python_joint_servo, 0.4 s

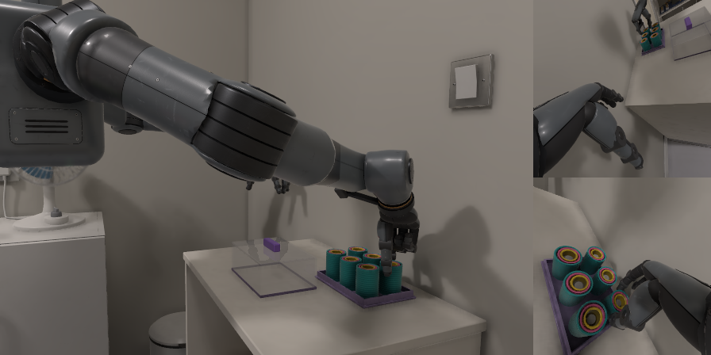R joints 34 60 -47 93 63 -43 7, 638 -275 65, 0 1 -100, 88 47 0, 28, tips 16 14 124, 26 71 125, 6 45 64, -14 42 57. L joints 50 59 -43 77 98 -64 -43, 659 283 150, -1 1 -100, -50 87 1, 96, tips 17 13 122, 29 -106 123, 6 -107 125, -18 -107 121. Torso joints 671. Camera 26 -845 319, 49 87 -10, 87 -49 1
right.servo_j([0.591, 1.052, -0.813, 1.617, 1.101, -0.757, 0.122])
right.gripper.move(0.028)
right.move_thumb(0.016, 0.014, 0.124)
right.move_index(0.026, 0.071, 0.125)
right.move_middle(0.006, 0.045, 0.064)
right.move_ring(-0.014, 0.042, 0.057)
left.servo_j([0.866, 1.035, -0.759, 1.348, 1.714, -1.112, -0.756])
left.gripper.move(0.096)
left.move_thumb(0.017, 0.013, 0.122)
left.move_index(0.029, -0.106, 0.123)
left.move_middle(0.006, -0.107, 0.125)
left.move_ring(-0.018, -0.107, 0.121)
torso.move(0.671)

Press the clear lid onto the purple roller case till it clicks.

right.servo_j([0.601, 1.073, -0.800, 1.649, 1.106, -0.792, 0.148])
right.gripper.move(0.038)
right.move_thumb(0.016, 0.009, 0.124)
right.move_index(0.027, 0.082, 0.125)
right.move_middle(0.006, 0.043, 0.071)
right.move_ring(-0.013, 0.040, 0.063)
